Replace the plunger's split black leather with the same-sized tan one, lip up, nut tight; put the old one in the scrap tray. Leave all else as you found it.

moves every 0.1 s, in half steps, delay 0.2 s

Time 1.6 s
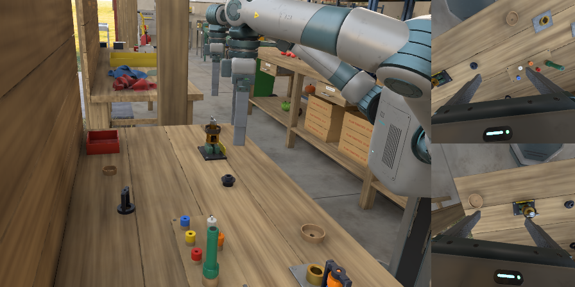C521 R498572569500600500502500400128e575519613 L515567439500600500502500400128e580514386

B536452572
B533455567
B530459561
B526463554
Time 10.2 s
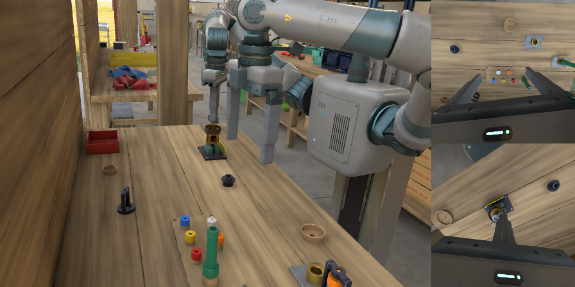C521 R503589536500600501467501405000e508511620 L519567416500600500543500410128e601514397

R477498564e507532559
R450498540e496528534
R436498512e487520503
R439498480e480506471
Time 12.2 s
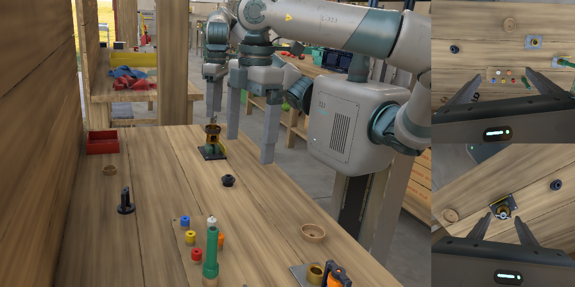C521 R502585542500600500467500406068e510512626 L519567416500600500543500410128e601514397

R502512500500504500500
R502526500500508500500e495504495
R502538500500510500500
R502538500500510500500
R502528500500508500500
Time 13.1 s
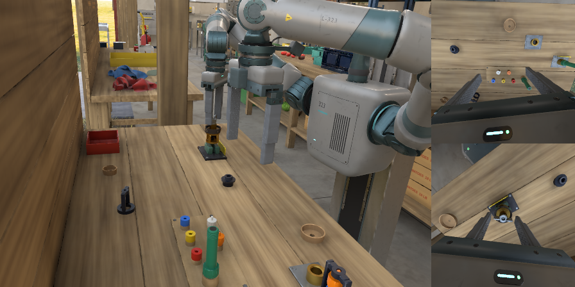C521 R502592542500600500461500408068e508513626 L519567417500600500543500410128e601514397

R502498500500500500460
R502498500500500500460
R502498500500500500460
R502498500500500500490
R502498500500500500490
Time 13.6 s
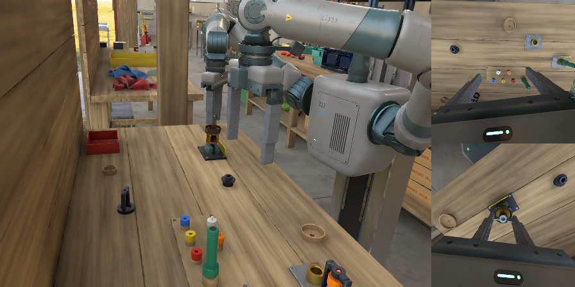C521 R502592542500600500461500408051e508513626 L519567417500600500543500410128e601514397

R502498500500500500490
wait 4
R502498500500454500500e490514500
R502496500500408500500
R502496500500370500500e475538502
R502496500500354500500
R502494500500350500500e475538500
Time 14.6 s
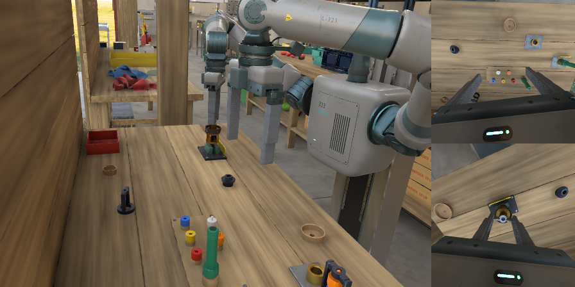C521 R502592542500600500488500401051e507515626 L519567416500600500543500410128e601514397

R502492500500348500500
R502492500500346500500e478536499
R502494500500354500500e478536497
R501496502500394500500
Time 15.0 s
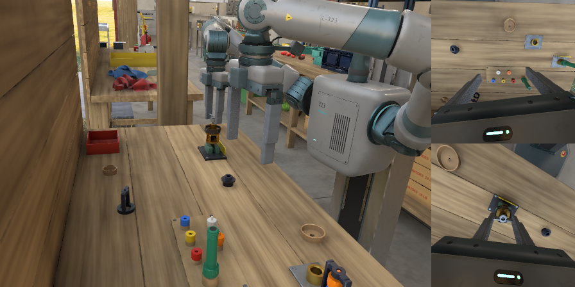C521 R502591542500600500564500423051e503521627 L519567417500600500543500410128e601514397

R501498502500438500500
hold
R502498500
hold
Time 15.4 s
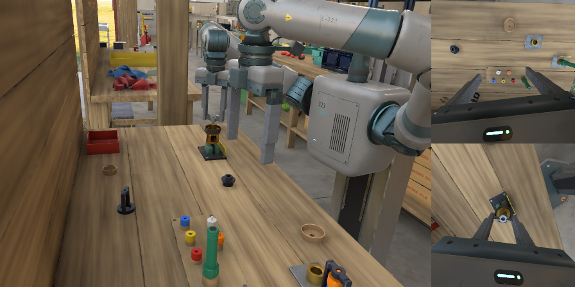C521 R502591542500600500595500469051e501526627 L519567417500600500543500410128e601514397

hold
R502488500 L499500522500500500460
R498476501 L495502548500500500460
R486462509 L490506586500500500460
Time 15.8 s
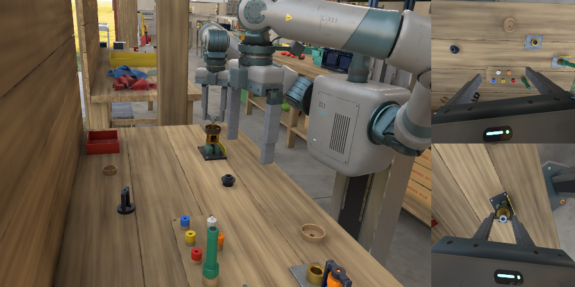C521 R502591542500600500596500471051e501526627 L519567417500600500543500410128e601514397

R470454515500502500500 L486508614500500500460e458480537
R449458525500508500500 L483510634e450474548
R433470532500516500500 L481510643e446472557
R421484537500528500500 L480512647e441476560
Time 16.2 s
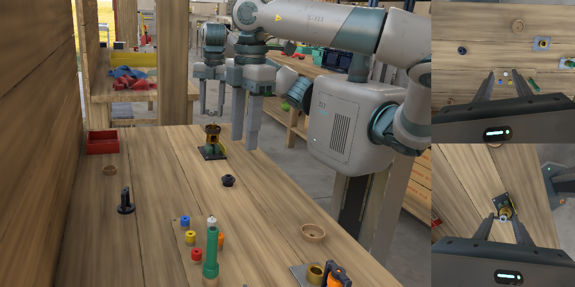C521 R499586543500600500596500470052e502525628 L517568430500600500544500410049e598512400

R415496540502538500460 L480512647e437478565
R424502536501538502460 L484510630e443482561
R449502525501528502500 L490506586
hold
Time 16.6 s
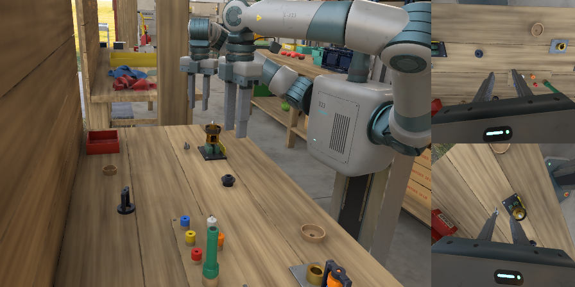C521 R486583549501600500590499456023e502527631 L514570453500600499544499410049e589507409

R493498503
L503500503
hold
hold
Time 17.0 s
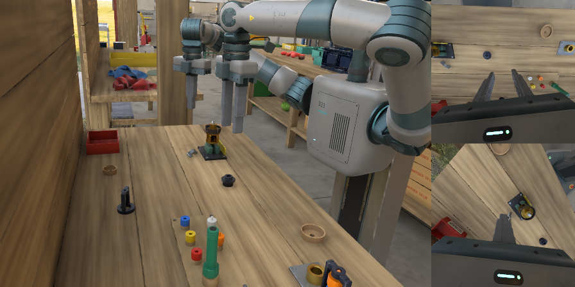C521 R482584551500600500586500448000e502528632 L513571461500600500544500410049e585506415

R504502493500516500540
R504506482500536500540 L502498499
R506514466500562500540
R507522454500584500526e491478459
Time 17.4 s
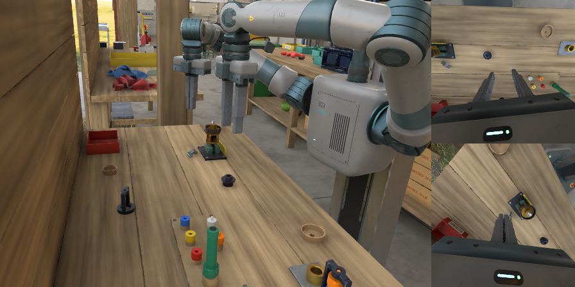C521 R481584551500600500584500445019e502528632 L513571461500600500544500410049e585506415

R509532443500598500500e490474448
R510542439500604500500e488474444
R509556443500606502500e486484445
R507566454500606502500e486492454
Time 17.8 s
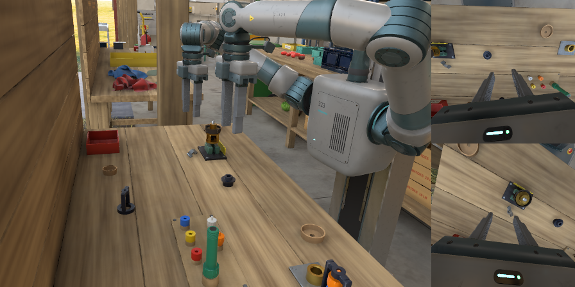C521 R482588543500600500552500414060e501525627 L513571461500600500544500410049e585506415

R505576468500608502500e487500466
R506580483498604500500e489506477
R504578493498592500500
R502570499498572500500
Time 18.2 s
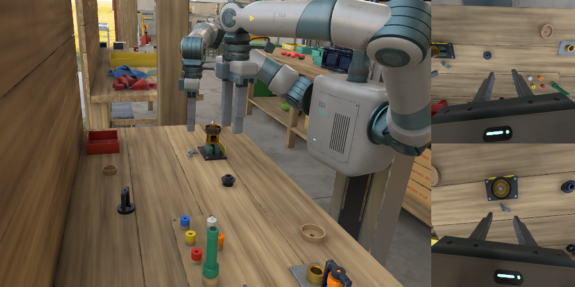C521 R483599536500600501496501400060e499523619 L513571461500600500544500410049e585506415

R502556499500546500500
R502542499
R502532499
R504524501
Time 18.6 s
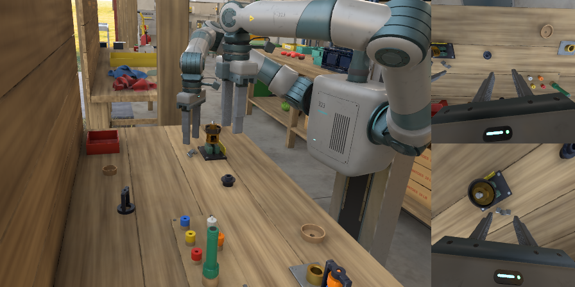C521 R483610536501600500459501409060e498525618 L513571461500600500544500410049e585506415

R502514500
hold
hold
hold
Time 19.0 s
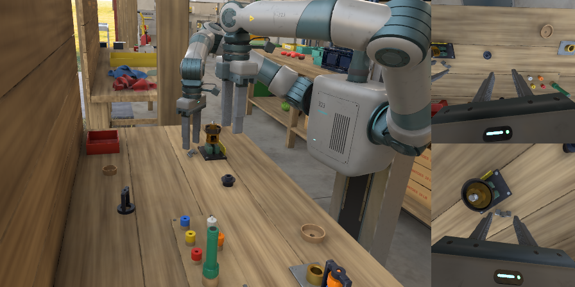C521 R483614536501600500457501410060e497527617 L513571461500600500544500410049e585506415

R502518500
R504536501500500502500e492512492
R504546501
R504544499
R502528499
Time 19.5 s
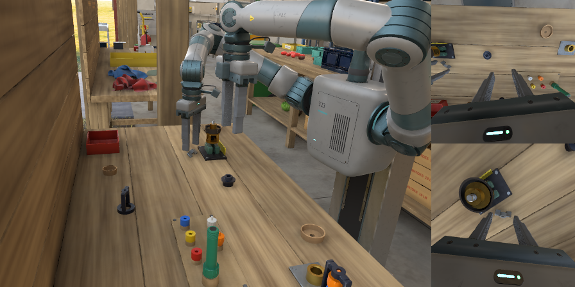C521 R483616536500600500457501410060e496528617 L513571461500600500544500410049e585506415

R502516499
hold
hold
hold
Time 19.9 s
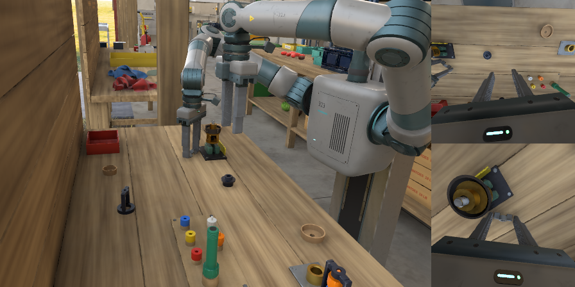C521 R483622536500600500457500410060e495530616 L513571461500600500544500410049e585506415

R502498500500500500460
R502498500500500500460
R502498500500500500460
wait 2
R502496499500500500490
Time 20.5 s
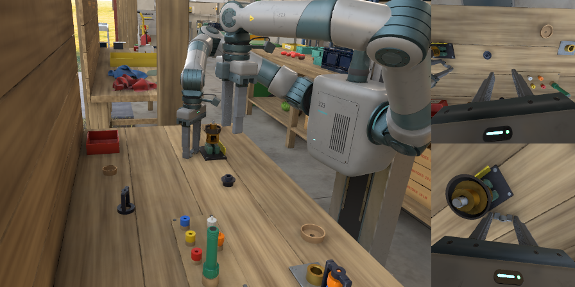C521 R483622536500600500457500410060e495530616 L513571461500600500544500410049e585506415

R502496499500500500490
R502496499500500500490
R502498500
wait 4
R502490500
R500482500
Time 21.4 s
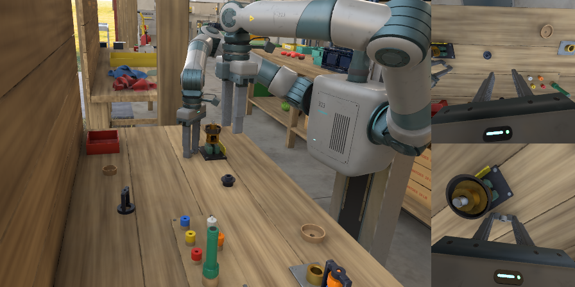C521 R483622536500600500457500410051e495530616 L513571461500600500544500410049e585506415

R495468503
R488460506
R474456513
R461458520
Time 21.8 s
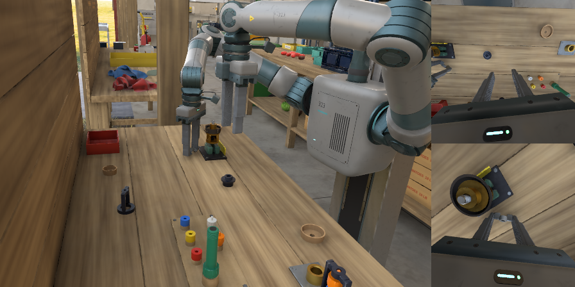C521 R483620536500600500457500410051e495529617 L513571461500600500544500410049e585506415

R447470527e505500515
R437482531500502500500e503506515
R435492532500508500500
R433496532500516502500
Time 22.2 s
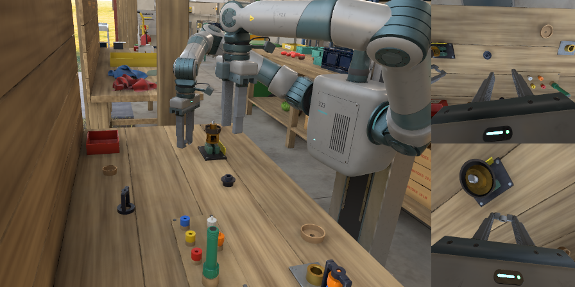C521 R476614539500600500457500410051e496529620 L513571461500600500544500410049e585506415

R433498534501526502500
R431498533501534502500e492522506
R431498533502540500500e490530508
R431498533500542500500
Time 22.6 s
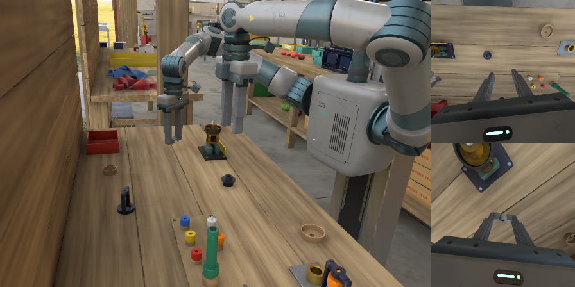C521 R465614544500600500449500414051e497530622 L513571461500600500544500410049e585506415

R431498533500544502500
R431496533500544502500
R433498534501544502500
R435502534502544500500
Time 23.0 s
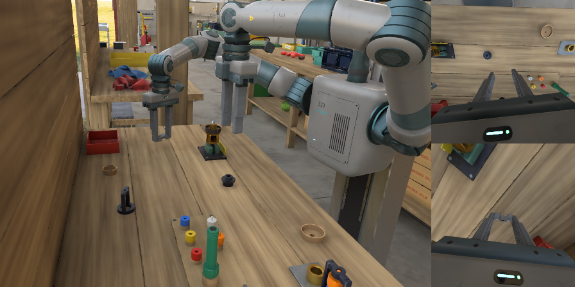C521 R454614550501600500431500428051e495534623 L513571461500600500544500410049e585506415

R440516529501544502500
R449528523500544502500
R466536515500538502500e485536494
R481536510500530502500e486538499
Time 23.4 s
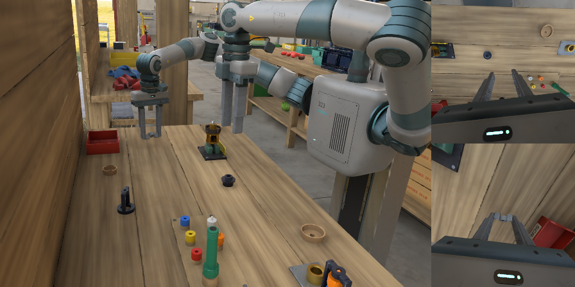C521 R443615555500600500415501447051e494536623 L513571461500600500544500410049e585506415

R493530504
R500522502500510500500
R502512500
R502506499500502500511
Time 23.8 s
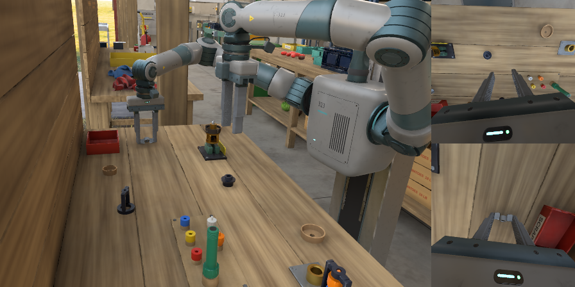C521 R440621557500600500408500461051e493541623 L513571461500600500544500410049e585506415

hold
hold
hold
R502496500502500500500
R502496500507500504500
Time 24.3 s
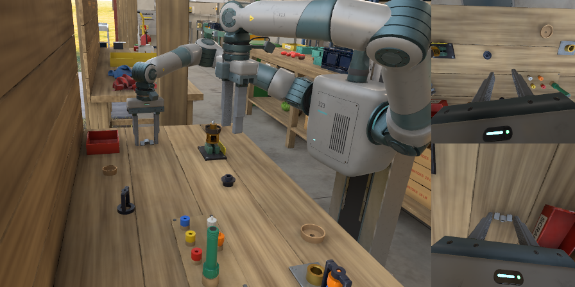C521 R440622557500600500408500462062e492542623 L513571461500600500544500410049e585506415

R502494500517500508500
R502492500528500513500
R501490502538500515500e486478435
R501488502545500519500e483486424
R501488502548500522500
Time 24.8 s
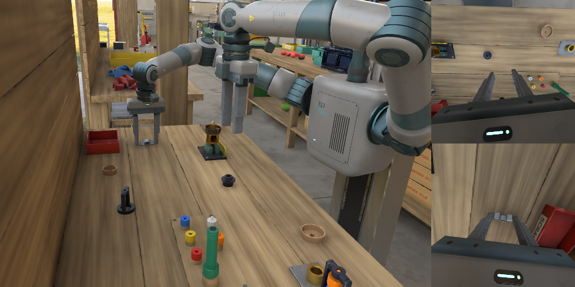C521 R440622557497600507408500462062e492540620 L513571461500600500544500410049e585506415

R502490500548500522500
R502490500548500522500
R502492500548500522500
R502492500550500522500
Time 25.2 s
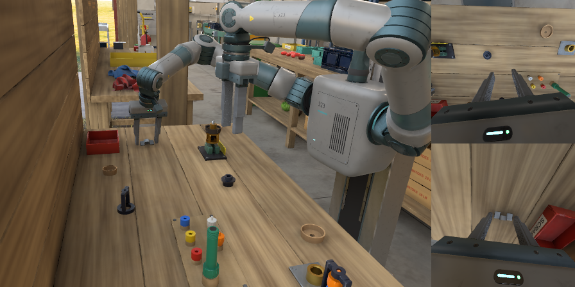C521 R440621557487594531408500462062e490537608 L513571461500600500544500410049e585506415

R501496502551500520500
R502496500549500520500
R502496500541500518500
R502496500534500514500
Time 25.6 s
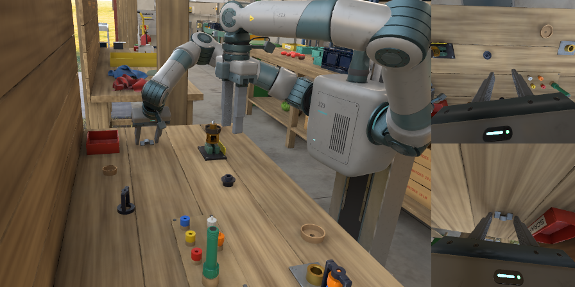C521 R440620557477580555407500462062e488535593 L513571461500600500544500410049e585506415

hold
R502498500511500505500
hold
hold
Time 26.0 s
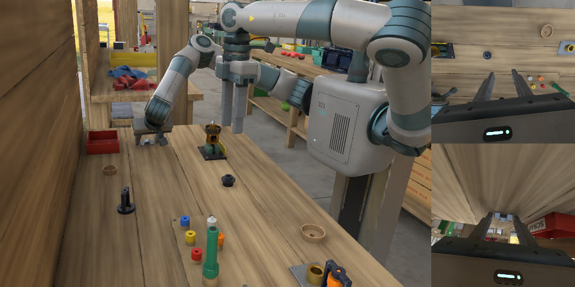C521 R440620557472566570407500462062e487537581 L513571461500600500544500410049e585506415

hold
R502498500500498500460
R502498500500500500460
R502498500500500500460
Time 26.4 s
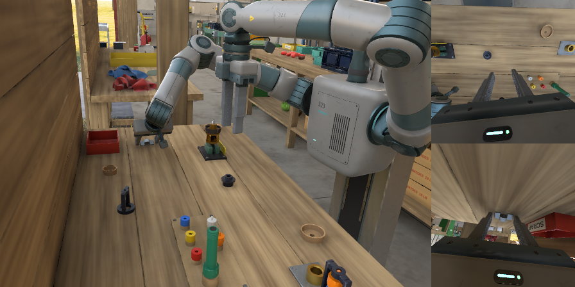C521 R440620557471564571407500462062e487537580 L513571461500600500544500410049e585506415

R502498500500500500490
R502498500500500500490
R502498500500500500490
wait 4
R502490500 L499500522
R502484500498500500500 L495504548
R502482500488500497500 L490508586
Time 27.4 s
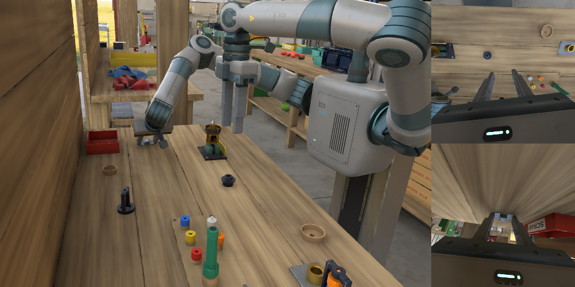C521 R440620557471564571408500462051e487537580 L513571461500600500544500410049e585506415

R501486502478500491500 L485510616e447486570
R501490502461500483500 L483512636e439484586
R501494502446500477500 L482512646e436486596
R502494500436500475500 L481514650e436492600
